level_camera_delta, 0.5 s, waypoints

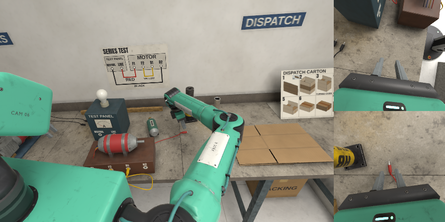R 57 653 783, 26 97 4, 16 0 -99, 30. L -633 576 674, 42 91 1, 2 0 -100, 34. Base. Camera 720, -4 57 82, 100 6 0

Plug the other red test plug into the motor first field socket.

R503553502500506500500 L500500500 B500500500
